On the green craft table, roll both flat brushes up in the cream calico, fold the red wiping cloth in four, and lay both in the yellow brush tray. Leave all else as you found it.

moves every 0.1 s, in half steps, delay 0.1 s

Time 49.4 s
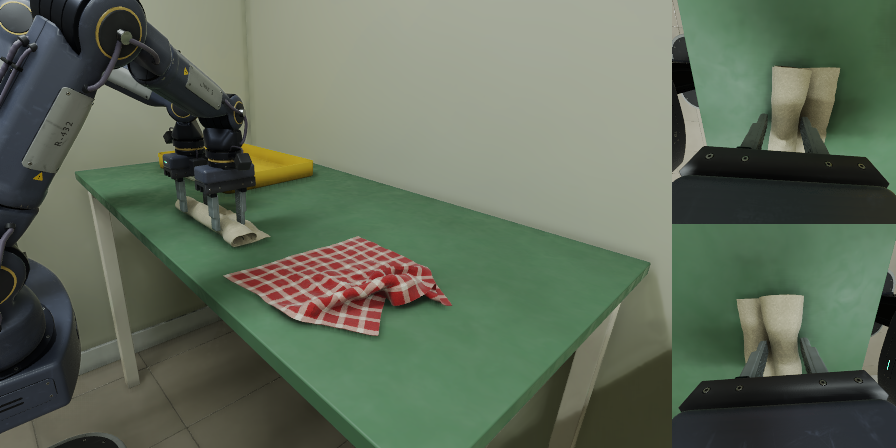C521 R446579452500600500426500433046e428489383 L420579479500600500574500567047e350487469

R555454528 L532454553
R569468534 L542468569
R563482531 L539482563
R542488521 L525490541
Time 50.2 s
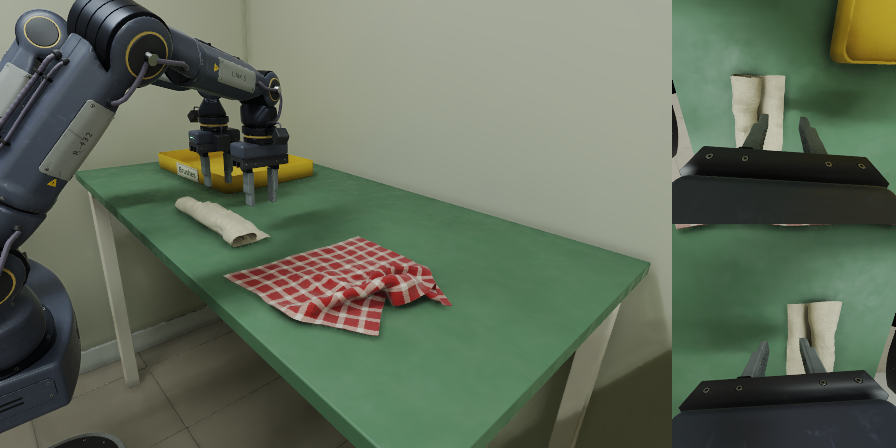C521 R462570460499600500426499433043e432494389 L429570495500600499574500567044e356492474

R495512494 L495512496
R488526490 L492526493
R483544484 L487544488502502499500
R478556484502502499500 L484556486
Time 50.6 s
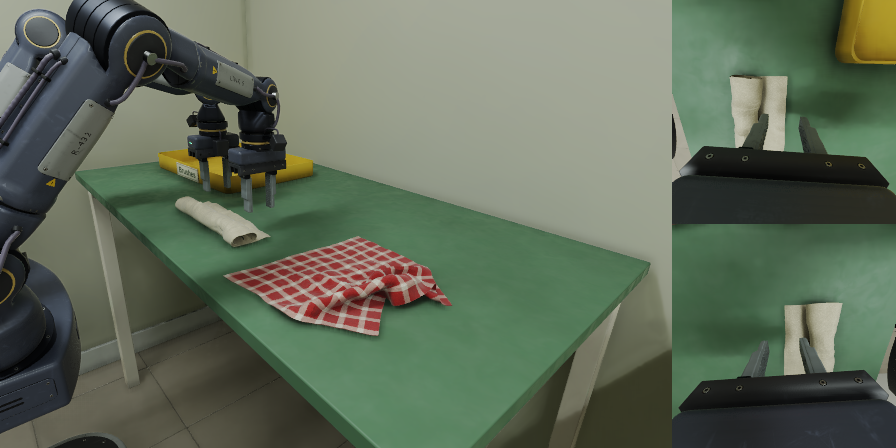C521 R460574459500600500426500433043e432494389 L428574494500600500574500567044e356492474

R482554487 L485552488
R487540491 L489540492
R493526495 L494526496
R496514497 L496514497
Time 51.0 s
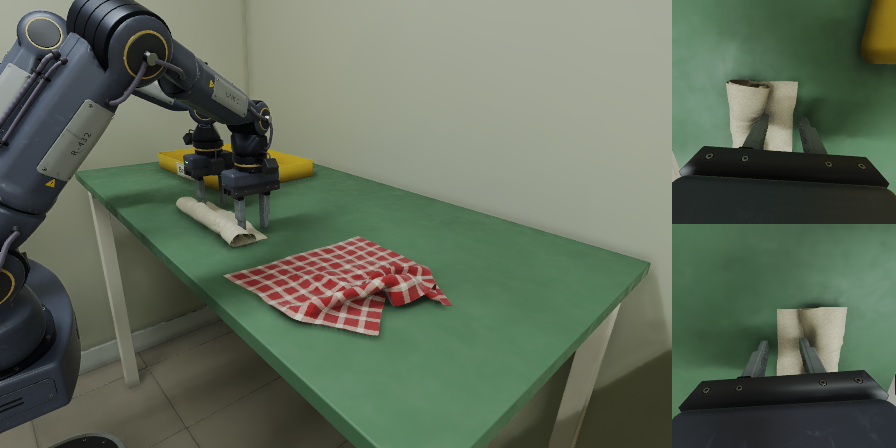C521 R457584457500600501425500434043e433494388 L426584492500600500575500567044e356492474

R499504498 L499504498
R499504498499500498460 L499504498501502502460
R499504498499500498460 L499504498501502502460
R499504498500500500460 L497504499500500500460
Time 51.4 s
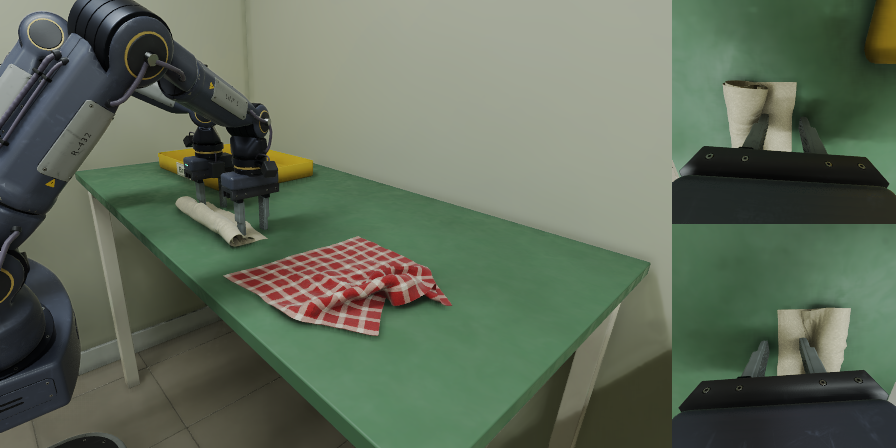C521 R457585457500600500425500434043e433494389 L426585492500600500575500566043e357493475

L497502499500500500460
R500504500502500499472 L500502500502500499500
hold
hold
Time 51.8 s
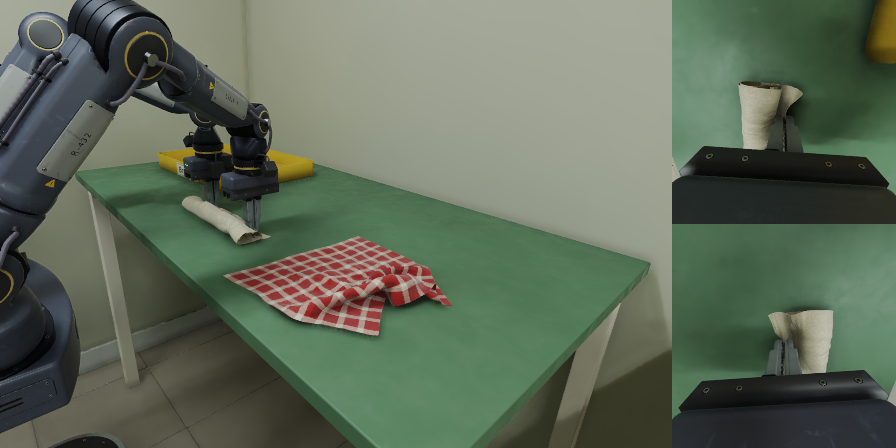C521 R457585456500600500425500434002e433494389 L426585492500600500575500566002e357493475

hold
hold
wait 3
R498496496501500497500 L497494499503500496500
R495486494506500495500 L494484496505500493500
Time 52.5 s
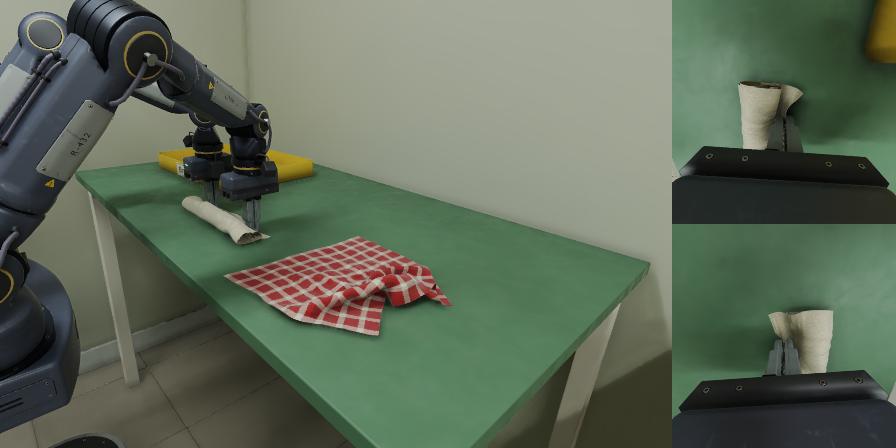C521 R457585456501600500425501434002e433494389 L426585492500600501575500566002e357493475

R489468488510500488500 L487468491510500488500
R482456482512500485500 L479456486514500484500
R477454478517500480500 L474454480517500480500
R474462475519500479500 L469462475519500479500
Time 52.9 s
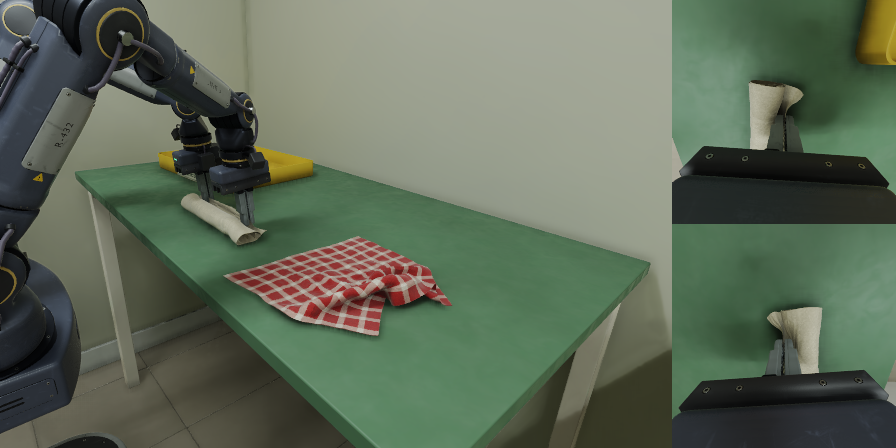C521 R454578454509599508426512434002e429489382 L423578490510599508574487566002e349487471

R469472471519500477500 L466474473522500477500
R466482468520500474500 L463484472524498477500
R467494465522500473500 L462494470522498477500
R467504465523500475500 L462502470523500475500
